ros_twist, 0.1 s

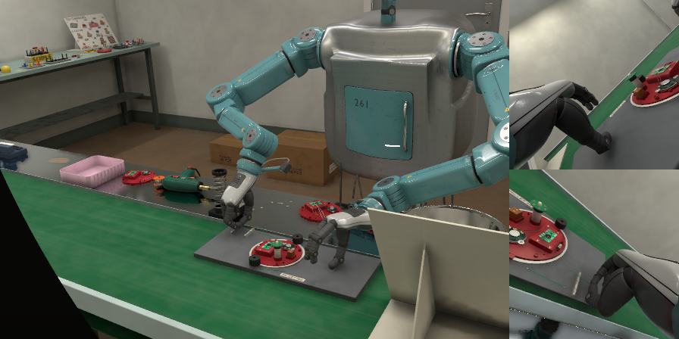R 546 -166 24, 0 1 -100, 99 -12 0, 0, tips 18 40 106, 19 51 108, 7 44 65. L 592 106 46, 60 -14 -79, -77 17 -62, 59, tips 16 -9 121, 24 -84 125, 7 -84 126. Base. Camera 1399 627 624, -71 -61 -36, -63 77 -6

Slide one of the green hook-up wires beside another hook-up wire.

right_twist: {linear: {x: 0.002, y: 0.003, z: -0.034}, angular: {x: 0.15, y: 0.06, z: 0.00}}
right_gripper: {position: 0.000}
right_thumb: {thumb_x: 0.000, thumb_y: 0.000, thumb_z: 0.000}
right_index: {index_x: 0.000, index_y: 0.000, index_z: 0.000}
right_middle: {middle_x: 0.000, middle_y: 0.000, middle_z: 0.000}
left_twist: {linear: {x: 0.000, y: 0.000, z: 0.000}, angular: {x: 0.00, y: 0.00, z: 0.00}}
left_gripper: {position: 0.073}
left_thumb: {thumb_x: 0.000, thumb_y: 0.000, thumb_z: 0.000}
left_index: {index_x: 0.000, index_y: 0.000, index_z: 0.000}
left_middle: {middle_x: 0.000, middle_y: 0.000, middle_z: 0.000}
cmd_vel: {linear: {x: 0.000, y: 0.000}, angular: {z: 0.00}}
